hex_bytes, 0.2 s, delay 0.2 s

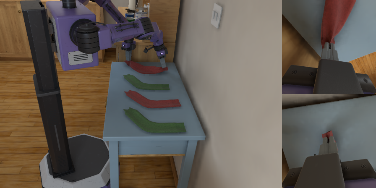R 176 646 1427, 31 95 4, 12 0 -99, 4. L -61 650 1524, 0 100 0, -62 0 -79, 2. Base. Camera 1440, 2 52 85, 100 -4 0

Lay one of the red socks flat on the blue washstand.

83589769C800800800EE58AB87969C800800800FFF800800800
